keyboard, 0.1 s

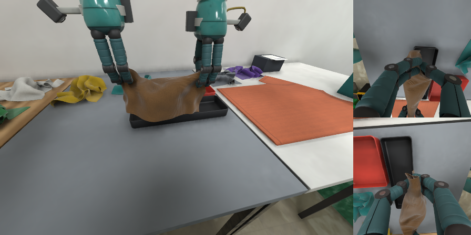R 64 120 309, 0 100 -1, 20 -1 -98, 0, tips 0 -8 145, 12 7 146, -12 10 146. L -114 105 261, 0 100 -1, -21 1 98, 0, tips 0 24 143, 12 11 141, -12 10 141. Base. Head -12 38. Camera 249, 0 61 79, 100 0 0

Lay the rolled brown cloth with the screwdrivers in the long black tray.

R> d1 w7 L> d1 w7
